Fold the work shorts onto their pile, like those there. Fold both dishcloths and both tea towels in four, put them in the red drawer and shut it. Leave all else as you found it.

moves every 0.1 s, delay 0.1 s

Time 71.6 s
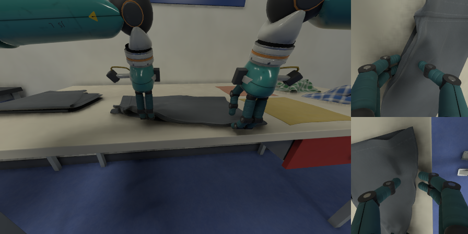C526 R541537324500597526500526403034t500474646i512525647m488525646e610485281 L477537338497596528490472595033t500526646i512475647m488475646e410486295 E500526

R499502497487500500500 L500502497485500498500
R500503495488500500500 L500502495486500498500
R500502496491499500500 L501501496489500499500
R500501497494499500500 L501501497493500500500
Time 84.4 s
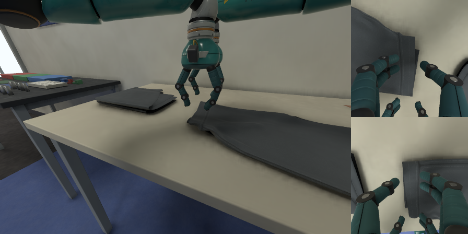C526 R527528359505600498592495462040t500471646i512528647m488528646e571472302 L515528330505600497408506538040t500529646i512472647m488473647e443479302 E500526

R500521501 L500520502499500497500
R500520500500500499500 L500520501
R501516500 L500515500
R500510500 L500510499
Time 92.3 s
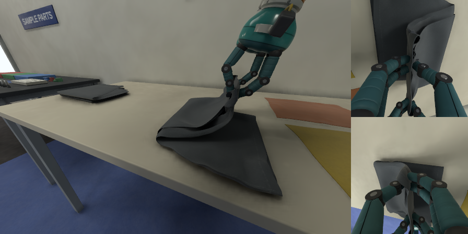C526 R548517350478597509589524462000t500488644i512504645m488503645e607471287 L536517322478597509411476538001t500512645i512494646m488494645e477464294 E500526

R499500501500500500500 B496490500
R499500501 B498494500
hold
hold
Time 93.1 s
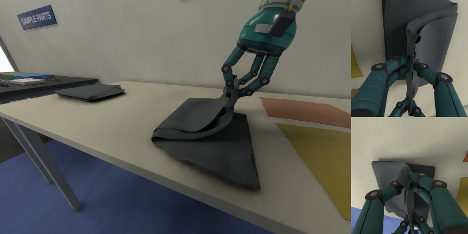C526 R548517350477597509589524462000t500488644i512504645m488503645e607471287 L536517322478597509411476538001t500512645i512494646m488494645e478464294 E500526

R503502499 L503502499
R507505497500500501500 L506505497501500501500
R511508496501500502500 L510508495501500502500
R513510496501500502500 L513509494501500502500
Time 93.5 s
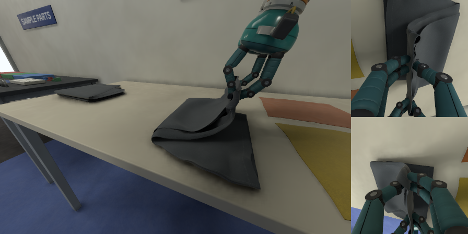C526 R549518350477597509589525462000t500488644i512504645m488503645e608471286 L537518321477597510411475538001t500512645i512494646m488494645e479464293 E500526

R514511495501500502500 L514510494501500502500
R513511495501500502500 L514512494501500502500
R513512496501501502500 L513513494501500502500
R512513496501501502500 L512513494501500502500
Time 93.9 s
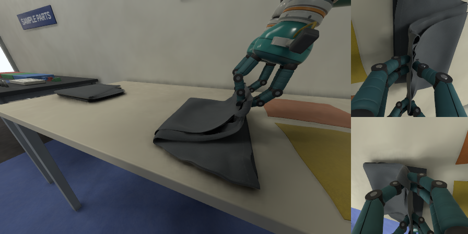C526 R555523347474596511589528463000t500488644i512504645m488503645e614473281 L543523319474596511412472537001t500512645i512494646m488494645e488466288 E500526

R512513496501500502500 L511513494501500502500
R512514496501500502500 L511514494501500502500
R511515497501500502500 L511515495501500502500
R510514497501500502500 L510516495501500503500
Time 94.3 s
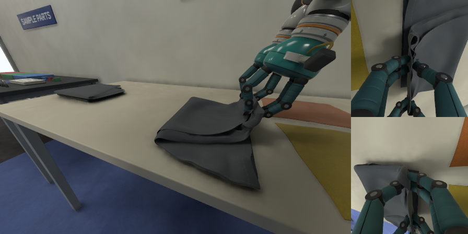C526 R560529345471595512588531463000t500488644i512504645m488503645e618476276 L548529317471595512412469537001t500512645i512494646m488494645e496469281 E500526

R508511498501500502500 L507513495
R505507499 L505507496e510498485
R503503501501501501500 L502503499
hold
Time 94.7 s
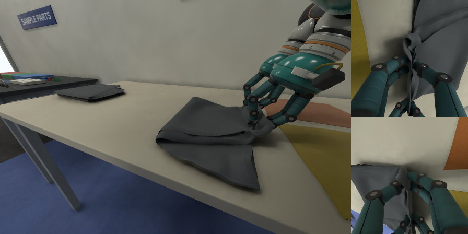C526 R563534344469594512587534464000t500488644i512504645m488503645e620477273 L551534315468594513413466536001t500512645i512494646m488494645e504470271 E500526

L501501499500500500500
hold
R500500501500500499500 Lt500472484i500521489m500519490
R502500500499500497500t500516491i500490494m500491494 L502501498499500498500t500480489i500513493m500511494
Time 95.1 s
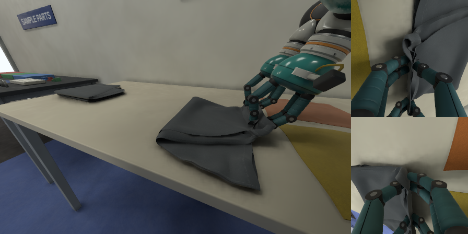C526 R563534344468594513586535464000t500488644i512504645m488503645e621477272 L551534315468594514413466536001t500512645i512494646m488494645e506470269 E500526

R504500500498500495500t500501498i500506499m500506499 L504501498497500495500t500497497i500496499m500496499
R504500500498500495500t500490501i500517501m500517501 L505501498497500494500t500510500i500485500m500485501
R504501499498501495500t500488502i500519502m500518502 L505501498497500494500t500512500i500484500m500484501
R504502498497501494500t500488502m500515502 L504501499497500495500t500512501i500485501m500486501
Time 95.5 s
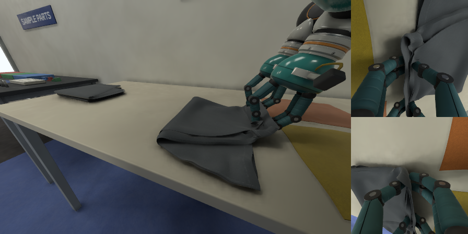C526 R565535343474596511589528463014t500483644i512514645m488514645e620477274 L553535314475596511411473537015t500517645i512485646m488485646e501468276 E500526

R504501498497500494500t500495501i500506501m500506501 L504501499498500495500t500506501i500494501m500495501
R504501499498500494500t500499500i500501500 L504502498498500494500t500501500i500499500m500499500
R504502498498500494500t500501500 L504501498497500494500
R504502498498499495500m500499500 L505501498497500494500t500495499i500504499m500504499
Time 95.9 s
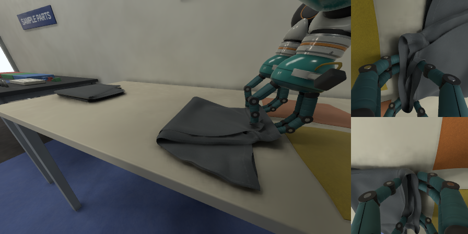C526 R567535343482598508590520461031t500475645i512523647m488523647e618476276 L555535314482598508410480538032t500525646i512476647m488476647e498468279 E500526

R504502498498500495500 L505501499498500495500t500492498i500506499m500506499
R502502498498500497500 L503501499499500497500t500491497i500506498m500507498
Lt500503501i500498501m500498501
Lm500496501
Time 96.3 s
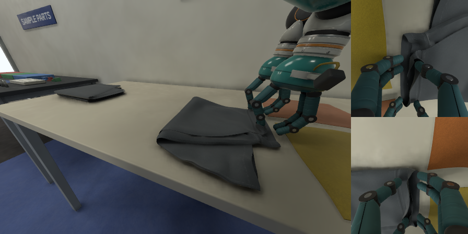C526 R569536342489599505591512461029t500476645i512523647m488523647e617476277 L557536313489599505409488539017t500517643i512482645m488482645e495468282 E500526

hold
hold
R506500498499500497500 L506501498499500497500
R513501495498500494500 L512502495498500495500
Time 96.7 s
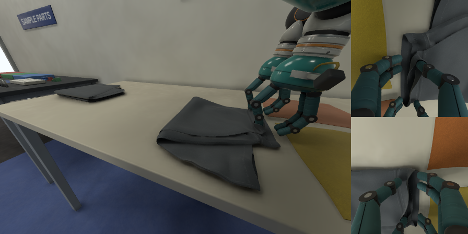C526 R569536342489599504592512461029t500476645i512523647m488522647e617475277 L557536313489599504408488539028t500523645i512478647m488478647e495468282 E500526

R517501493497500492500 L517501493497500492500
R519501491496500490500 L520500492496500490500
R518499493496500490500 L518499493496500490500
R514495494496500492500 L514496494496500492500
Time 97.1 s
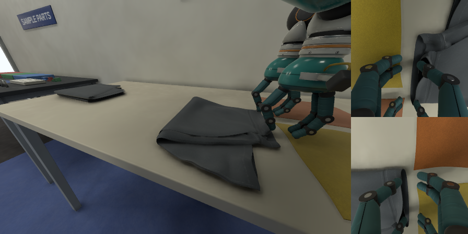C526 R577536338502600499592498461029t500476645i512523647m488522647e617473277 L565536309502600499408502539028t500523645i512478647m488478647e495469282 E500526

R510486496497500495500 L510487496498500495500
R507479497 L506479497499500497500
R502478499500500500500 L502478499500500500500
R498480500501500502500 L498480500
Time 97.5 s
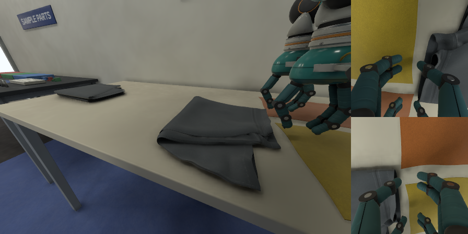C526 R581531337509600496592491461030t500476645i512523647m488522647e618470277 L569531308509600496408509539028t500523645i512478647m488478647e495467282 E500526

R495482502501500502500 L495482501501500502500
R493481504501500502500 L492482503501500503500
R489482505501500502500 L489482504
R487483505501500502500 L487483505501500502500
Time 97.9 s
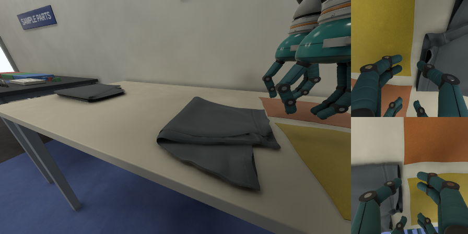C526 R579522337506600498592494461030t500476645i512523647m488522647e618467277 L567522308506600498408506539028t500523645i512478647m488478647e494461283 E500526

R483483507500500502500 L483484507501500502500
R480484508500500502500 L480484507500500502500
R476484510501500502500 L475484509500500502500
R474486511501500502500 L473485510501500503500
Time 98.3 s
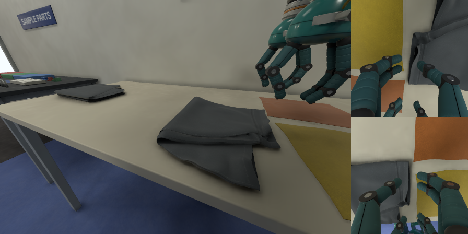C526 R571514341502600499592497461030t500476645i512523647m488522647e612465283 L558514312503600499408503539028t500523645i512478647m488478647e484455290 E500526

R478490509501500502500 L478489509
R485494506 L485493506
R493497503 L493497503500500501500
L498499501
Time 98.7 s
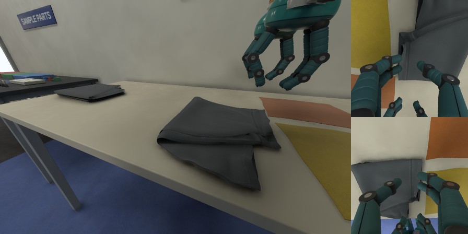C526 R563510344500600500592500461030t500476645i512523647m488522647e608465286 L550510315501600500408501539028t500523645i512478647m488478647e478453293 E500526

hold
hold
R499500500500504501500t500496500i500504500m500504500 L490500503500504500500t500504500i500496500m500496500
R497499501501508501500t500490500i500510500m500511500 L479500508501508501500t500511500i500489500m500489500
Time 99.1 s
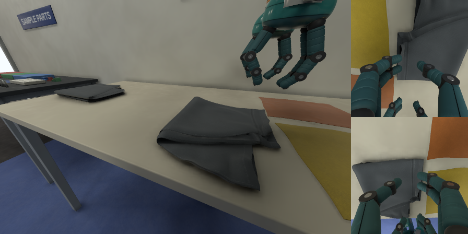C526 R562510345500600500592500460030t500476645i512523647m488523647e607465287 L549509315500600500408500540029t500523645i512478647m488478647e476453294 E500526

R494498501502513501500m500510500 L467499513502513501500
R492498500503517502500 L460498516502517502500
R491499500503519502500i500503500 L457498517502518502500
R491499501502519502500 L458499517503519502500
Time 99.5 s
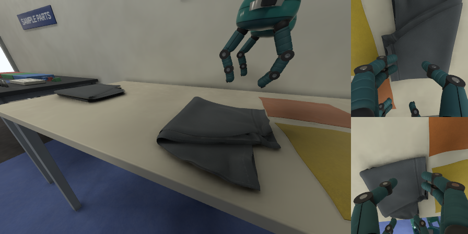C526 R559509345498600504581504441049t500467645i512532647m488533647e607465287 L534509321498600504419497558049t500534645i512467647m488467647e460451300 E500526

R490499501502518502500 L460500517503519502500
R489499501503518502500 L461499516502518503500
R489499501503518502500 L463499516502518503500
R489499500502518502500 L465500516503518502500
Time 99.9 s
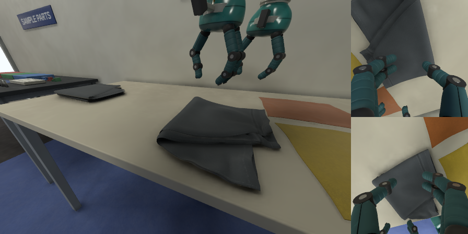C526 R555509345497600508564508423050t500466645i512533647m488533647e607465287 L518508328497600508436492577050t500534645i512467647m488467647e448451302 E500526

R488499500502519502500 L468500516503518502500
R487500501503519502500 L470499515502518503500
R487500501503518502500 L473500515502519503500
R487500500503518502500e496498503 L476500514503519502500
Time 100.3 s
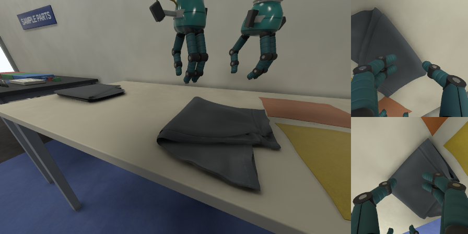C526 R550508346498599513539513409050t500466645i512533647m488533647e605466289 L503508335497599513461487591050t500534645i512467647m488467647e434450302 E500526

R487500501503519502500 L479500514503518502500
R486500500502518502500 L482500514502518502500
R486500500502518502500 L486500514502518501500
R486500500502519501500 L488500513503518501500
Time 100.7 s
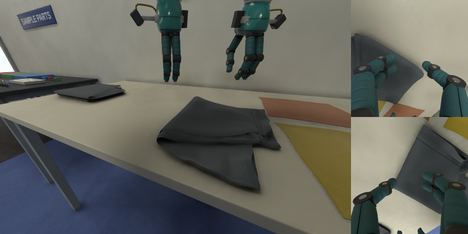C526 R544508346499598518512518402050t500466645i512533647m488533647e602466291 L494508341499598518489482598050t500534645i512467647m488467647e426451301 E500526

R484501498502519500500 L490501512503519500500e488499497
R483502497502518499500 L491502513503519499500
R482503495502518498500 L491503513502518498500
R481505492502519498500 L492505513502518498500
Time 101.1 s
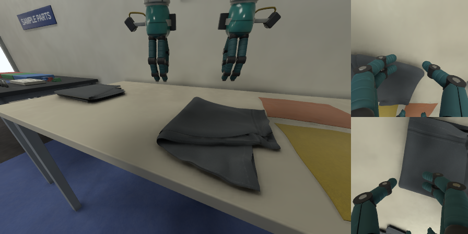C526 R536509345506597522480522405050t500466645i512533647m488533647e594466295 L489509348506597522520477595050t500534645i512467647m488467647e419453300 E500526

R480505490503519499500 L493504513503519499500
R479506488502518499500e482492508 L493505512502519499500
R478506486502518498500e481483508 L494506513502519498500
R478507485502519498500e478486508 L494508513502518498500
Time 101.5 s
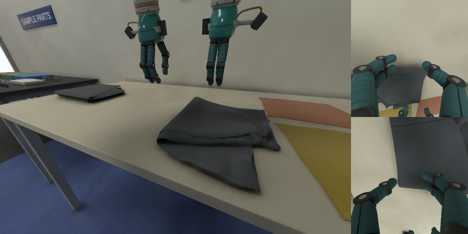C526 R527511341515596523455527415050t500466645i512533647m488533647e585463299 L486511354514596522546474585050t500534645i512467647m488467647e415456299 E500526

R477508484502519499500e476489508 L494508513503518499500
R476508483502519499500e474485507 L495508512503519499500
R475509481501519499500e471487506 L496509512502519498500
R474508481502519499500e470489505 L497508513502519498500
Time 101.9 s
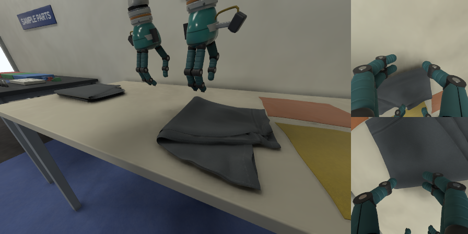C526 R517515333523595521433531433050t500466645i512533647m488533647e574457302 L484515359523595520567470568050t500534645i512467647m488467647e413460299 E500526

R475510480502518499500e469491504 L499510512503519498500
R476510481502518499500e468499504 L500511511503518499500
R480506486501514499500e475499502 L500507509502513499500
R487506490500509499500e482499501 L500506506501509499500
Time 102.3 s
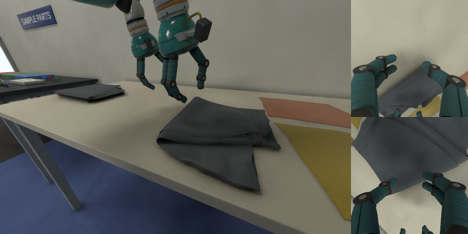C526 R508518326530594518419534452050t500466645i512533647m488533647e563456303 L483518364530594517581466548050t500534645i512467647m488467647e415463299 E500526

R494502495501504500500e492497500
hold
hold
hold
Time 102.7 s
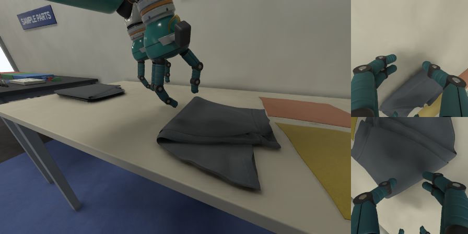C526 R504519323532593516416536459050t500466645i512533647m488533647e558455303 L483519366532594515584465541050t500534645i512467647m488467647e416465300 E500526

hold
B500502498
B500505495
B500508491
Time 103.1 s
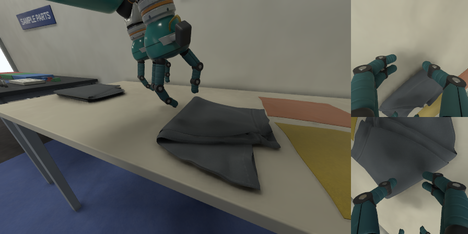C526 R504519323532594516416535459050t500466645i512533647m488533647e558455303 L483519366532594515584465541050t500534645i512467647m488467647e416465300 E500526

B499511488
B499514485
L500500500 B499516481
B500519478
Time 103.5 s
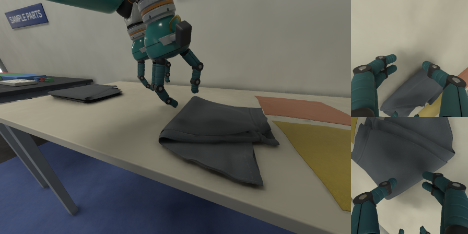C526 R504519323532594516416535459050t500466645i512533647m488533647e559455304 L483519366532594515584465541050t500534645i512467647m488467647e416465299 E500526

B500522475
B499525472
B499527470
B499529467
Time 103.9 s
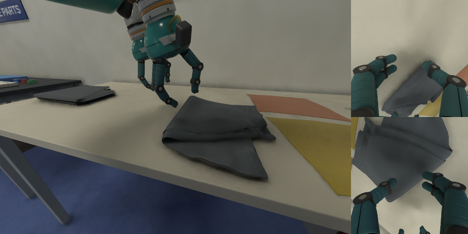C526 R504519323531594516416535459050t500466645i512533647m488533647e559455304 L483519366532594515584465541050t500534645i512467647m488467647e416465299 E500526

B499531465
B499533463
B500534461
B500535459
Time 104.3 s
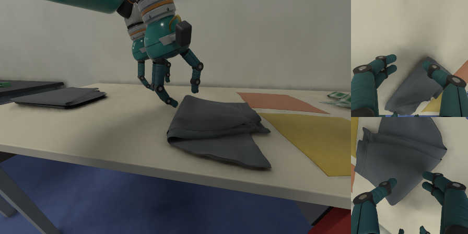C526 R504519323531594516416535459050t500466645i512533647m488533647e559455304 L483519366532594515584465541050t500534645i512467647m488467647e416465299 E500526

B499537458
B499538458
B499538457
B500538457
